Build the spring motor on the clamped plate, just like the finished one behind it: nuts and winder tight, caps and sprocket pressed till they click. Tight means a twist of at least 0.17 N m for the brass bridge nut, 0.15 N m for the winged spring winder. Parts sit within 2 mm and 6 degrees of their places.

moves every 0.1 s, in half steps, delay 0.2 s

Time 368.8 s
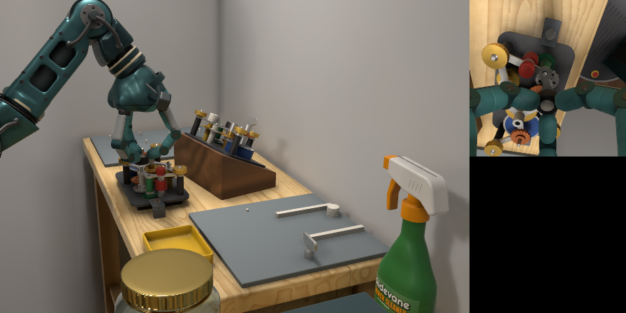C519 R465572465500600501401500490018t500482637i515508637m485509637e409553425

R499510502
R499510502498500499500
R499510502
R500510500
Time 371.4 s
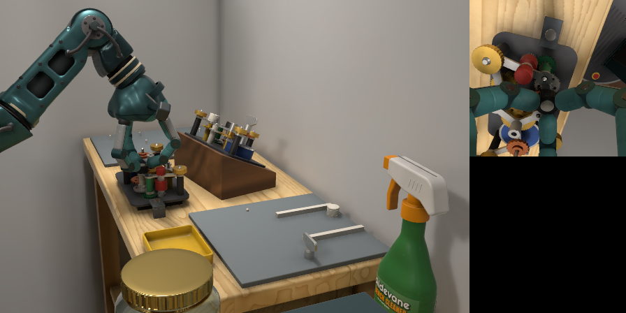C519 R465577465500600500401500490018t500482636i515509636m485509636e407554423

Rt500499500i501500500m500500501
Rt500498500m499501500
Rt500497500i502501500m498501500
Rt500497500i503502500m497502500
Rt500497500i504502500m497502500
Rm497502500
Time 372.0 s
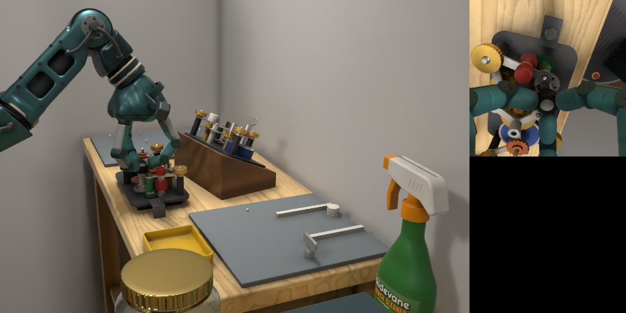C519 R464577465500600500401500490021t500480636i516509636m484509637e407553423

Rt500499500m498501500
hold
R503496499
R508476498
R518458494t500498500i502501500m498501500
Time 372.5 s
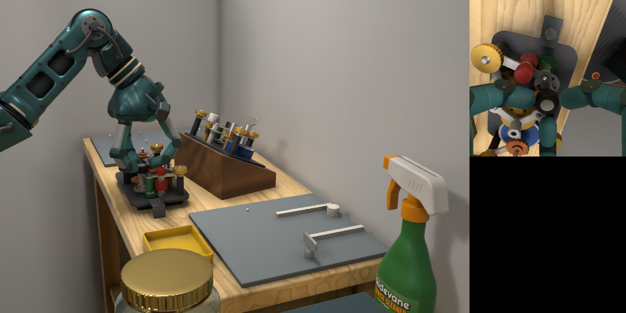C519 R464577465500600500401500490027t500478636i519511636m481511637e407553423

R540464485503510499500
R563480473504520498500
R586494464505526496500
R600498460506528494500
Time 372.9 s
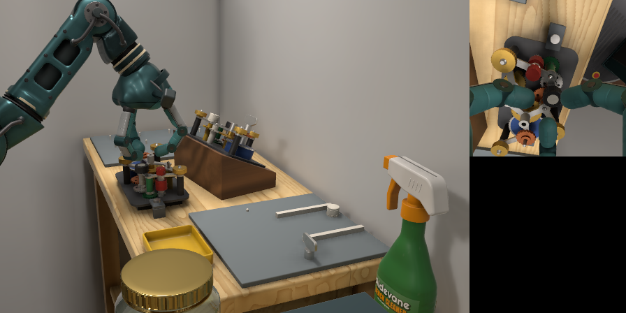C519 R468571464501600501400501492030t500477636i520512636m480512637e412553427

R605500459509530494500
R607500463509530494500
R609502468508530495500
R612502475508530495500
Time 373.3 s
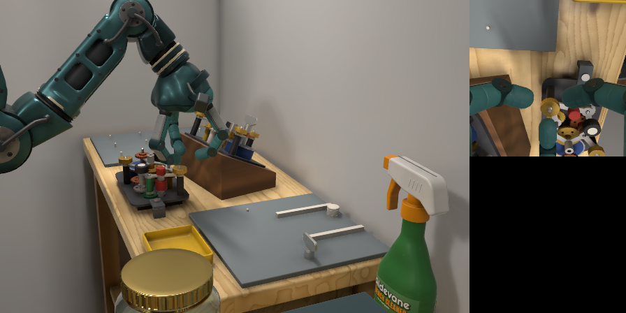C519 R488570456504600505401503512032t500476636i521512636m479512637e421552431

R612500482508530495500
R613500488508530495500
R614500495508530495500
R610502500509530494500
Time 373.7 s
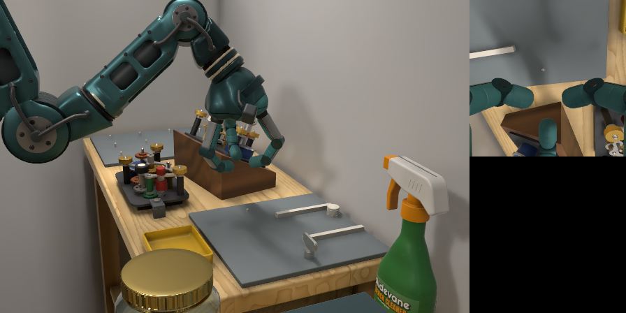C519 R510570450508599510406504533032t500476636i521512636m479512637e436549434

R601502504510530495500
R588506505509530496500
R577522505507524497500
R563540504504512498500
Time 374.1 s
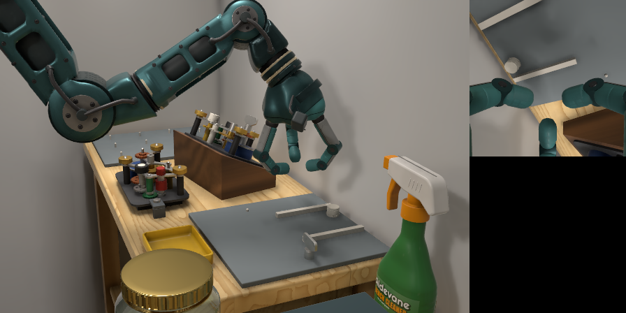C519 R533570449512598514415503552032t500476636i521512636m479512637e452541436

R538552503
R518550502501502498500
R503532502
R499512502
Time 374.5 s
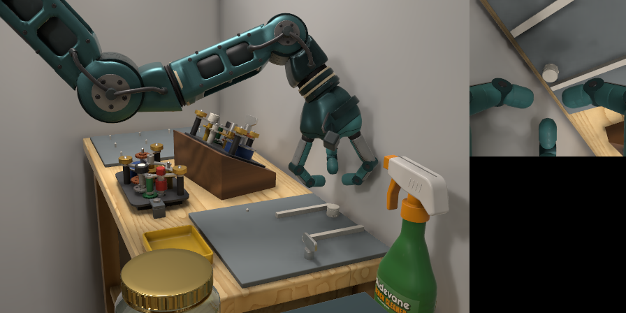C519 R546577450515598516421502561032t500476636i521512636m479512637e461535437

hold
hold
R498516499t500503500i498499500m502499500
R497534498t500503499i498499499m503498498
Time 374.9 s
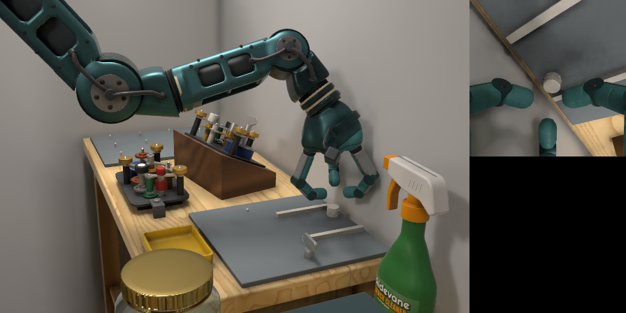C519 R547581450515598516421502562032t500476636i521512636m479512637e460536437

R497540498t500503500i498499500m502499500
R499534497t500499500i499500500m501500500
R498520496t500501499i497498498m503498498
R493508496496500502500t500501500i499499500m502499500
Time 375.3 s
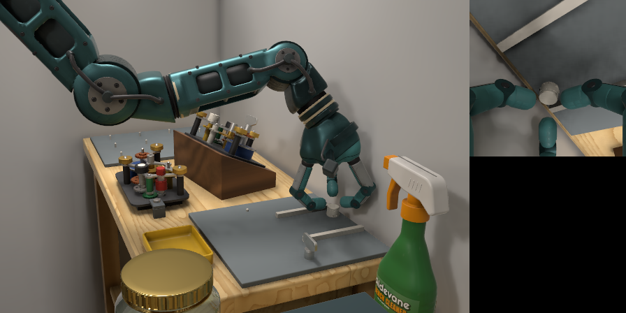C519 R546587450515598516421502562027t500479636i519511636m481511636e459536437

R491498495494500506500t500501500m501499500
R491496495493500507500t500502499i497498498m504498498
R491498495493500507500t500500501i500500501m500500501
R490498496490500508500t500502500i497499499m503498499
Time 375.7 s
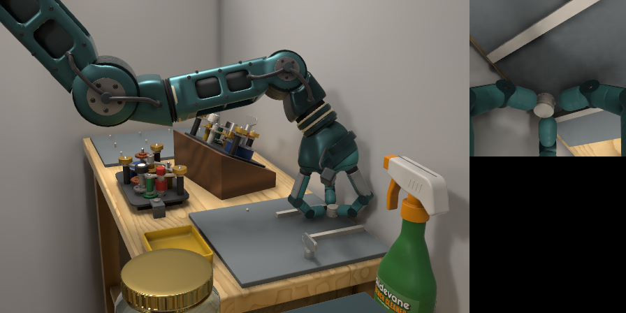C519 R545589449514598514421502562024t500479636i518510636m483510636e459536437

R490496496489500510500t500504499i495497498m505497498
R493496496488498512500t500505497i493496496m507496496
R493498496488500512500t500504498i495497498m505497497
R493498496488500512500t500501500i499500500m501499500
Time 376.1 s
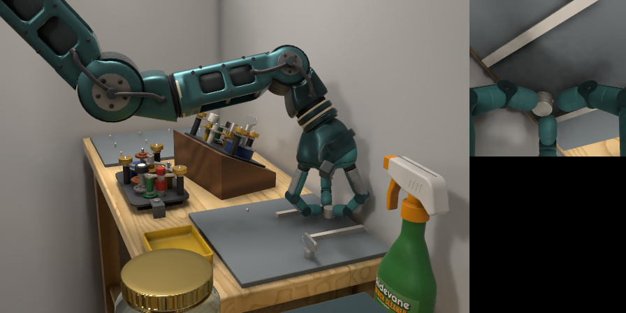C519 R543589448508599508421501562019t500481636i515509635m485509635e461535438

R497498498491500506500t500500501i500500501m500500501
R500498500496500502500t500499500i501501500m499501500
R502500501t500498500i502501500m498501500
Rt500497500i503502500m496503500
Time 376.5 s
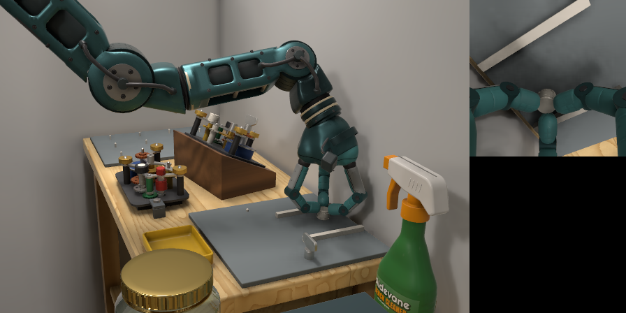C519 R542588447500600500421500561015t500483635i513508634m487507635e464532440

Rt500497501i504502501m496503501
Ri503502502
Rt500505501i498499502m503498502
Rm503498501
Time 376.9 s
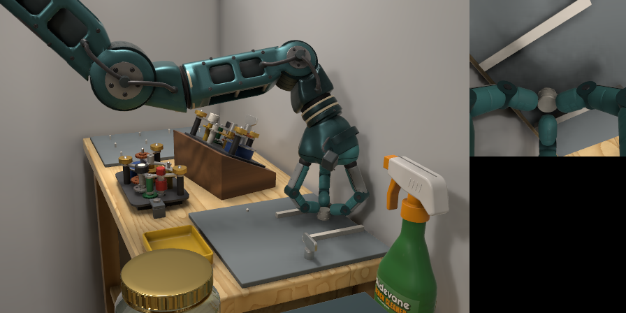C519 R542588447500600500421500561021t500480635i516509634m484509635e464532440

hold
Rt500505500i496498500m505497500
Rt500499500i499500500
Rm504498500
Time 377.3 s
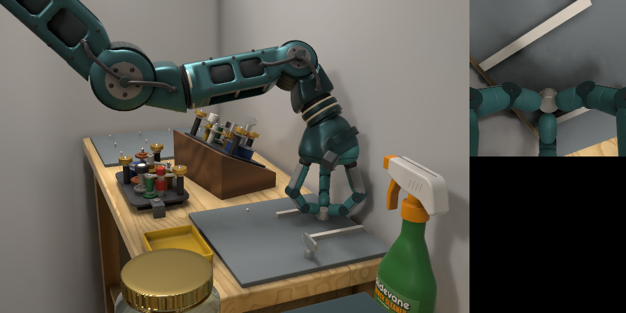C519 R542588447500600500421500561017t500484637i515509637m486508636e464532440

Rt500501498i497498498m502499498
Rt500504497i495497496m504498496
Rt500504498
Ri494497497
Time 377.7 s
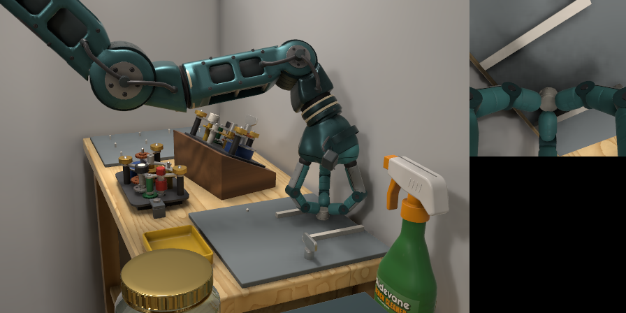C519 R542588447500600500421500561015t500484636i515509637m488507637e464532440

Rt500504498i494496497m505497497
Rt500505498i493496496m506497496
Rt500505497
Rt500506497i492495495m507496495
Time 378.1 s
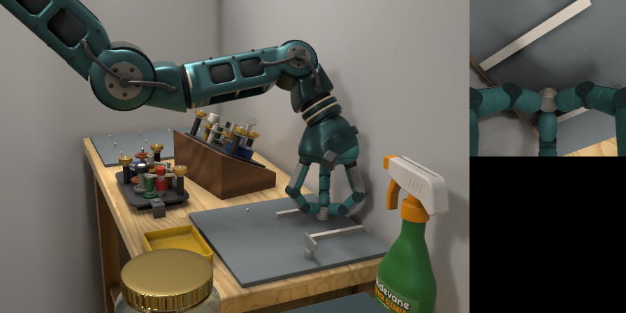C519 R542588447500600500421500561014t500484636i514508637m488507636e464532440

hold
R497488501t500507496i491495494m508495494
R496466500
R480448497500498500500
R455440493500494500500
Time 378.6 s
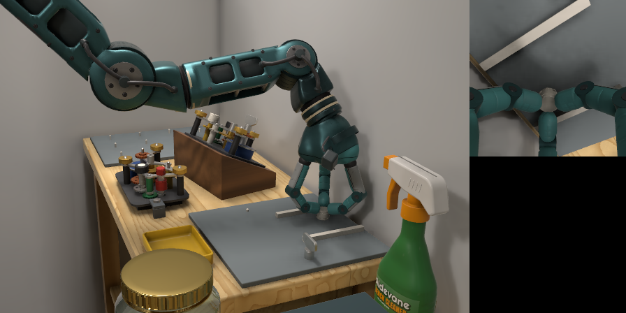C519 R542587447500600500421500561014t500485636i514508637m488507636e464532440

R426448490500488500500
R407464487500484500500
R396480490499482502500
R394484493499482502500
